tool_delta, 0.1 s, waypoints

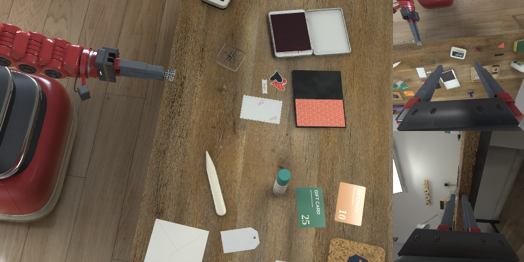R -80 1287 724, 99 0 -16, 0 100 0, 16. L 32 987 959, 0 100 0, 15 0 99, 80. Camera 2037, 0 91 41, 100 0 0

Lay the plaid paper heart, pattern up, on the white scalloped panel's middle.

R500500503500500500500 L500500500500500500500
